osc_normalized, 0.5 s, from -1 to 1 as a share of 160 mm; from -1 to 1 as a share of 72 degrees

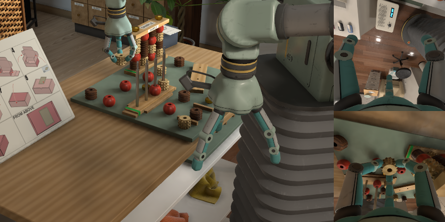R 484 -545 118, -8 -4 -100, -88 -46 9, 33, tips 0 -25 146, 21 12 146, -22 12 146. L 390 357 310, 0 0 -100, 0 -100 0, 142, tips 0 82 147, 71 -41 147, -71 -41 147. Base. Camera 677 1135 826, -19 -86 -48, -98 19 3

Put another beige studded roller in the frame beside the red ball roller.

[-0.217, 0.570, 0.395, 0.001, 0.001, -0.124, 0.75, 0.000, 0.000, 0.000, 0.007, 0.000, 0.000, -0.006, 0.000, 0.006, 0.000, 0.000, 0.000, 0.000, 0.000, 0.000, -1.00, 0.000, 0.000, 0.000, 0.000, 0.000, 0.000, 0.000, 0.000, 0.000, 0.000, 0.000, 0.000]
